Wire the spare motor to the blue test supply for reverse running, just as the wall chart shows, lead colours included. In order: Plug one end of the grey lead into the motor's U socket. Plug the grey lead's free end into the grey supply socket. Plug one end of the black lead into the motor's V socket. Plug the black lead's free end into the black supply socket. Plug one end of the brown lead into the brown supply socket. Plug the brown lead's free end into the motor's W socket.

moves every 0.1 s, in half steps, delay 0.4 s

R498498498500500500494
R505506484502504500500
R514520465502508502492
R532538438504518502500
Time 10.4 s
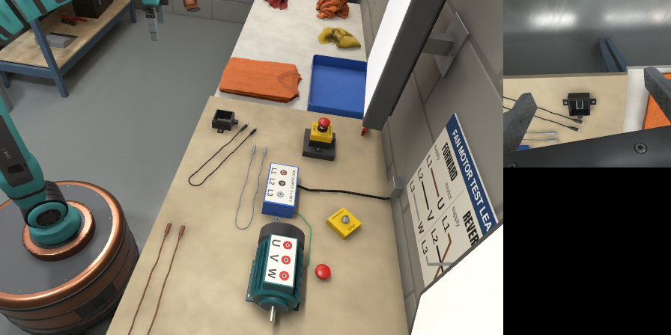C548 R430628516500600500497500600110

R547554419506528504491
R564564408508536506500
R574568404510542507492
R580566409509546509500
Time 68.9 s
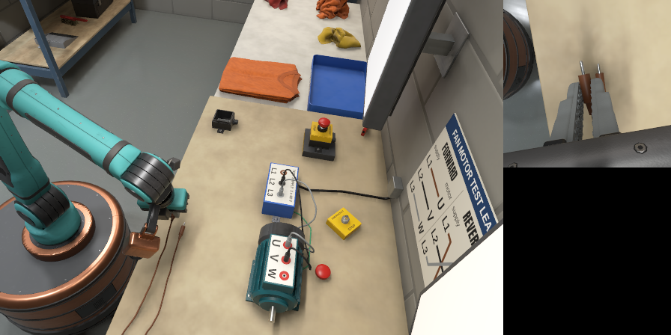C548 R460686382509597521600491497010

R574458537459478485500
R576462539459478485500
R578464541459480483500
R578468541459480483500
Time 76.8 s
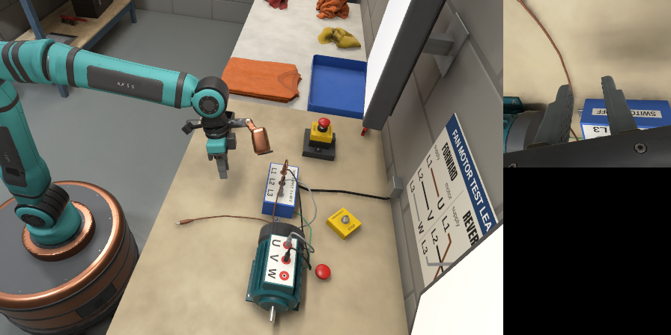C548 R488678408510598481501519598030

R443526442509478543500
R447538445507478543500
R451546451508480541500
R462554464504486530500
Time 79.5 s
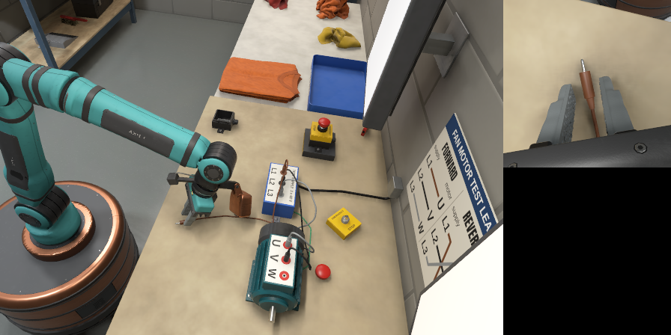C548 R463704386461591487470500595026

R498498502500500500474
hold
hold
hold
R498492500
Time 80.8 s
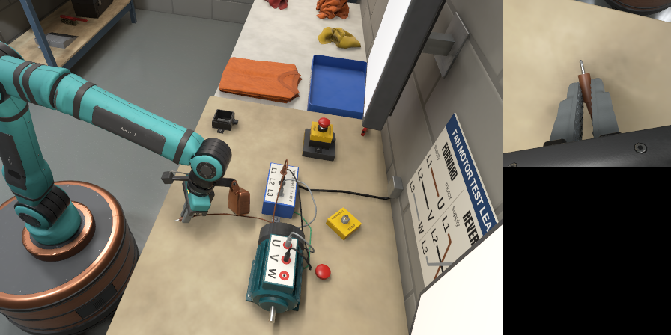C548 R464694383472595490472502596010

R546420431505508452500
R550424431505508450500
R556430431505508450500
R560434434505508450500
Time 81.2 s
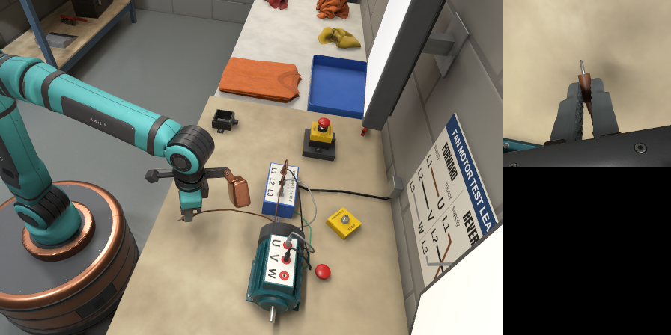C548 R470679372498600495478505597010

R566438436505508450500
R570442436505506450500
R574448438505506450500
R578452439505508450500
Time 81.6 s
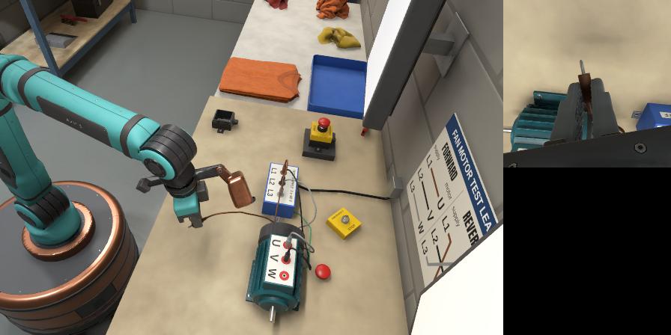C548 R480667360525597498484507598010

R582458443507508452500
R585460445507508450500
R589466447507508450500
R593474450505508450500
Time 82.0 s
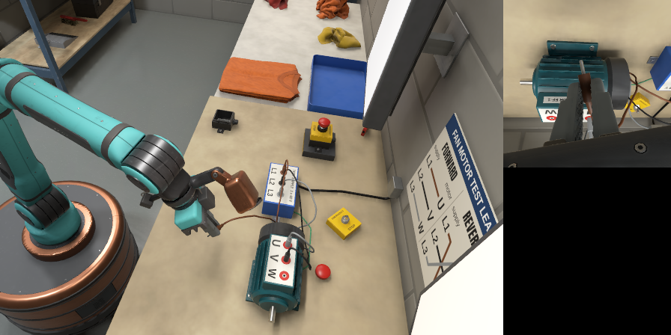C548 R492658350551586500490507599010

R595484454505508450500
R597494460505508450500
R592512464505508452500
R584528471505508456500
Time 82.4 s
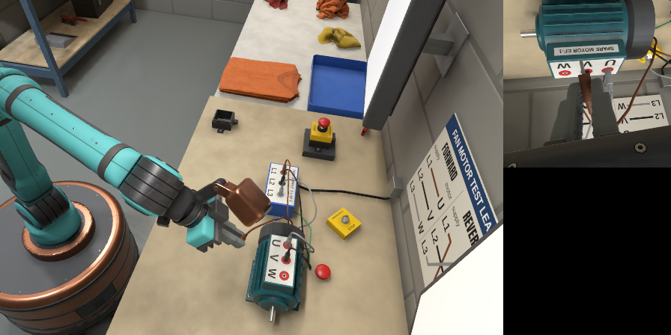C548 R507653340572569500496504600010

R561544480504506470500
R537548488
R516534497
R504518500500500498500
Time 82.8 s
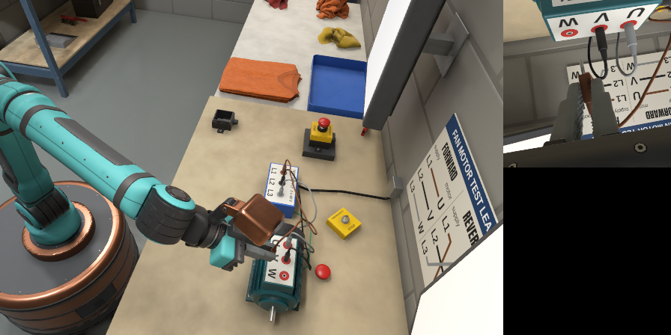C548 R523653334588547499501501600010

hold
hold
hold
R498504502
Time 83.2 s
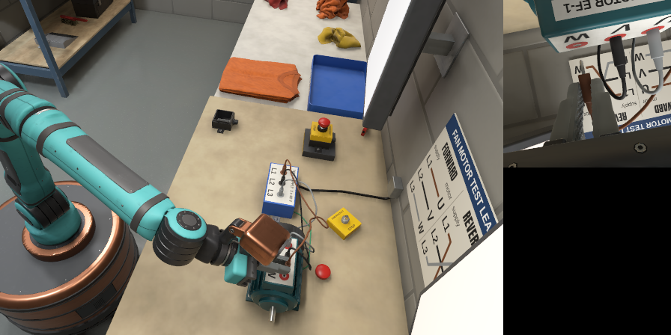C548 R528660332591541498503500600010

R498510502
R496516502
R498518502
R498522502
R498524502
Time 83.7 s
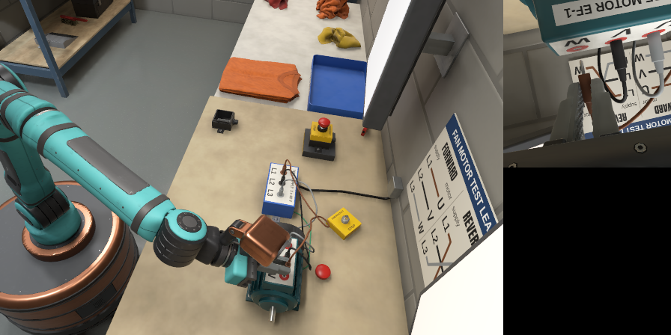C548 R528661332591541498502500600010

R498526502
R498526502
R498522502
hold
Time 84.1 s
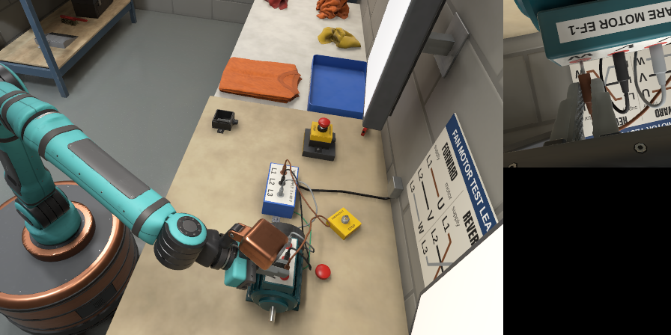C548 R528664332591540498503500600010

hold
hold
hold
R500514502
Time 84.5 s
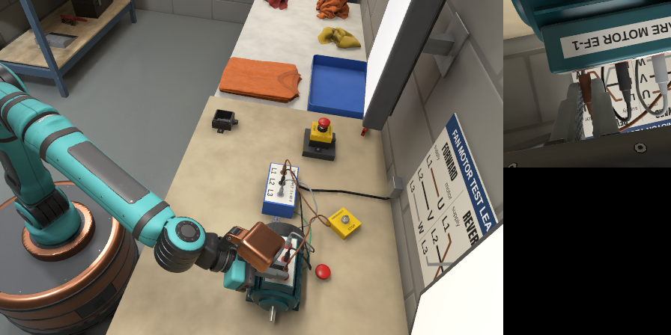C548 R527666332592539497503501600010

R498518502
hold
hold
hold
R498508502
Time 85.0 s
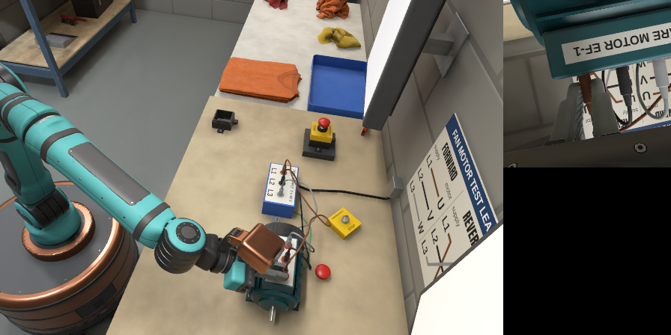C548 R527667332592539498503500600010

R498500502
R498496502
R498494504
R498492504
hold
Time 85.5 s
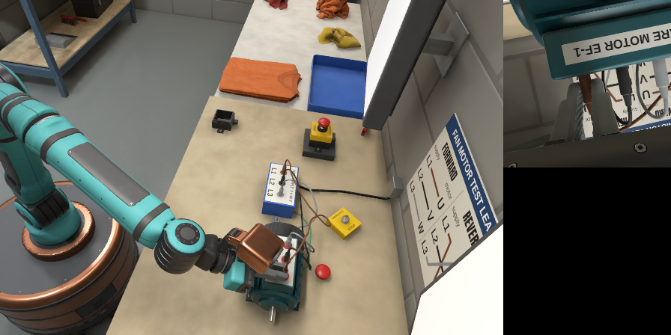C548 R527667332592539498502500600010

hold
R498492502500500498512
hold
hold
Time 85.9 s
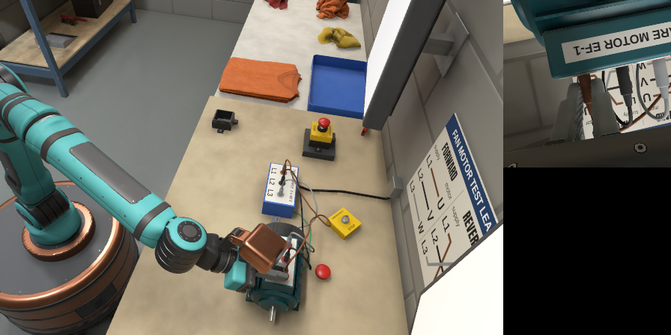C548 R528667332591541498502500600010

R498498502
R494496502
R476488503
R454476503
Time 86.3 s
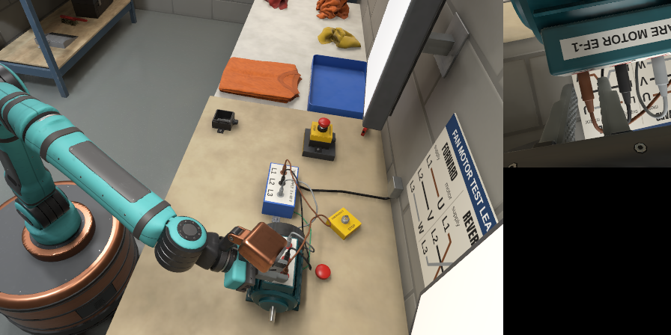C548 R527666332591540498502500600022

R426458506
R405444506
R395432506
R393422506500500502538
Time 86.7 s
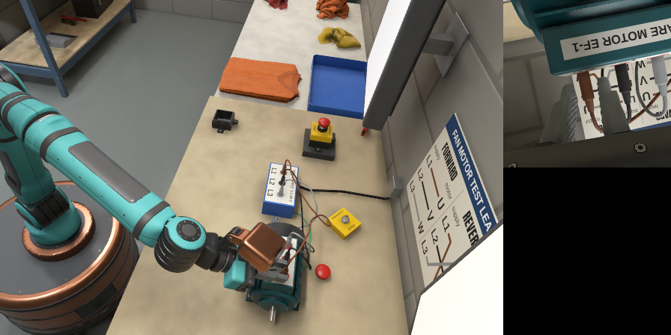C548 R526666332591540498502500600022

R401410506
R409402507
R422398505500500500500
R434398504
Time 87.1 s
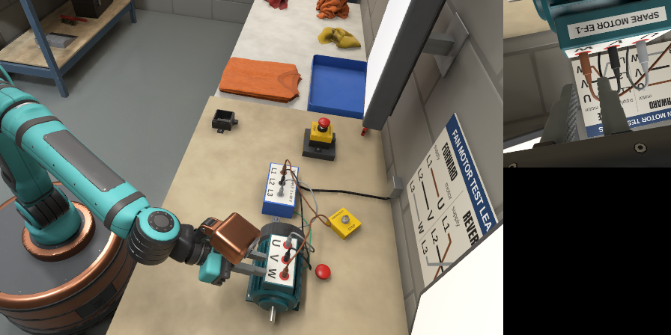C548 R511657332592540498503500600022

R450410503
R466426502
R480454503
hold
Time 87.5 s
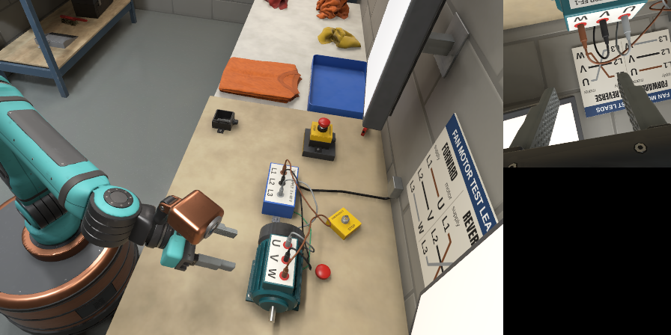C548 R496641333591541498502500600060

hold
R498496502
hold
hold
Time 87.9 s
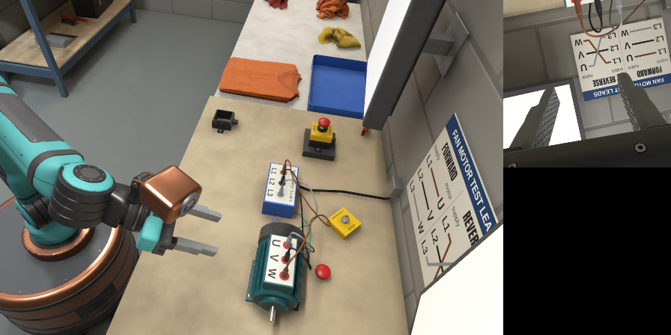C548 R491630333591541498502500600060

hold
hold
hold
hold
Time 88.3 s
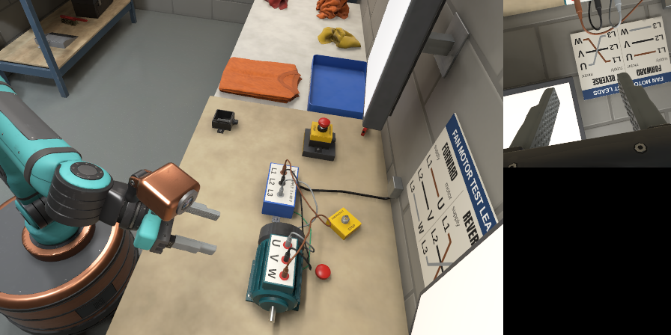C548 R491630333591541498502500600060

hold
hold
hold
hold
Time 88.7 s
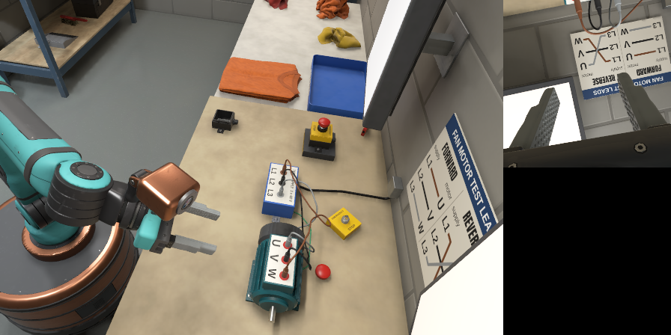C548 R491630333591541498502500600060

done
